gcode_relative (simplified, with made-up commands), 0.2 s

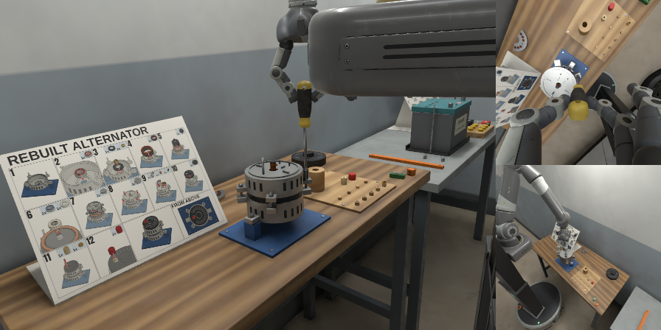R 323 -270 314, 0 0 -100, -96 -29 0, 25, tips 0 -25 175, 30 95 176, 0 23 177, -30 99 174. Base. Camera 21 530 433, 47 -82 -31, -88 -48 -7

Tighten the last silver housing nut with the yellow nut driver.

G91 G1 X-0.1 Y-0.1 Z-0.3 A0.0 B0.0 C-22.8 S9.8
M100 (ring) 0.0 -1.7 0.6
